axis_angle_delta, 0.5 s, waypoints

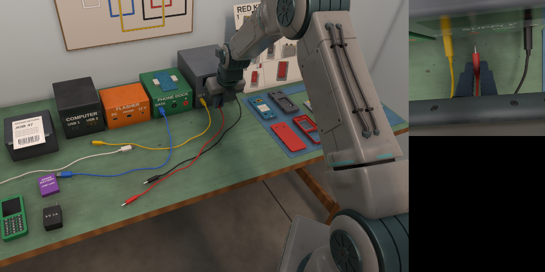R 478 -505 52, 22 -23 -95, -70 -72 1, 9. Base. Camera 216 328 718, 25 -69 -68, -92 -39 5

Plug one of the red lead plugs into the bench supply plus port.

position: 0.2 -0.3 -0.4; rotation: -0.01 -0.44 0.90 1.1; gripper: 0.0
base: 0.0 0.0 0.0
